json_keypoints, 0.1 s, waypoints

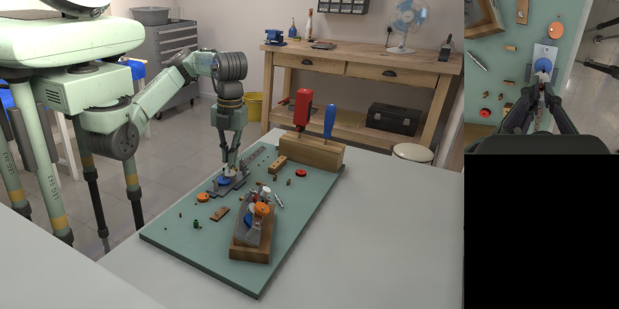R 510 151 950, 0 0 -100, -99 -16 0, 8. Base. Camera 941 -519 1384, -47 75 -47, 84 54 1
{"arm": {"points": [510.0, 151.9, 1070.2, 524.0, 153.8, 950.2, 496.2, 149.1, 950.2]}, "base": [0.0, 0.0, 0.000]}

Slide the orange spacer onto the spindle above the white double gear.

{"arm": {"points": [509.9, 151.9, 1063.2, 520.0, 153.2, 943.3, 500.3, 149.8, 943.2]}, "base": [-0.7, -0.3, 0.000]}
